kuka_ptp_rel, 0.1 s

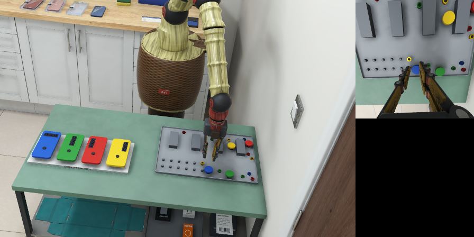R joints -25 41 26 76 -1 37 21, 631 276 89, 0 -1 -100, -8 100 -1, 27. Torso joints 300. Base. Camera 1853 208 1220, -78 -6 -62, -14 99 9

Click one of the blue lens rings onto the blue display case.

PTP_REL {A1 -1.93, A2 1.38, A3 -0.79, A4 -1.78, A5 -0.01, A6 1.20, A7 1.93}
